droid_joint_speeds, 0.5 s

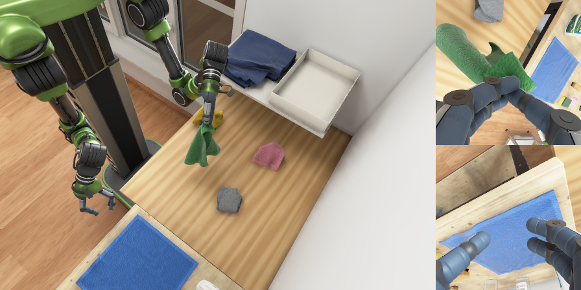R joints 13 -13 144 -43 -107 -95, 376 -362 231, 41 -11 -91, 33 94 4, 37, tips 0 -27 146, 12 27 146, -12 27 146. L joints 2 21 140 56 -100 162, 492 85 426, 26 -42 -87, 45 -74 49, 0, tips 0 4 145, 12 3 144, -12 -7 148. Torso joints 672. Base. Camera 870 -376 1241, -30 43 -85, 77 64 5

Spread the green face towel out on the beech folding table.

[0.00, 0.00, 0.00, 0.00, 0.00, 0.00, 0.71, 0.000, 0.000, 0.000, 0.000, 0.000, 0.000, 0.000, 0.000, 0.000, 0.11, -0.04, -0.13, -0.02, 0.06, -0.13, 1.00, 0.000, 0.000, 0.000, 0.000, 0.000, 0.000, 0.000, 0.000, 0.000, 0.000, 0.000, 0.000, 0.000]
